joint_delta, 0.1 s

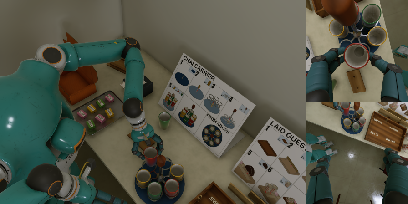R joints 0 122 34 141 -63 57 -96, 306 -206 1109, 33 26 -91, 90 -38 22, 126, tips 0 -75 146, 12 74 147, -12 74 147. L joints 71 54 -71 124 -122 73 -67, 412 82 879, 30 -22 -93, -87 -46 -17, 48, tips 0 33 145, 12 -33 146, -12 -31 147. Torso joints 482. Base. Camera 476 -507 1894, -6 64 -76, 99 11 1

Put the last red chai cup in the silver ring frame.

L495490495509489508520485t500489498i500509498m500508499 B500500500
